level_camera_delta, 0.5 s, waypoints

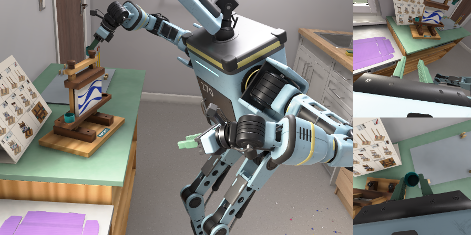R -347 471 1555, -58 82 1, 2 0 100, 35. L 72 517 871, -72 49 49, 57 0 82, 32. Base. Camera 765, 4 45 89, 100 -8 0

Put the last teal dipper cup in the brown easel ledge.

R560530404500502500495 L500500500 B500500500
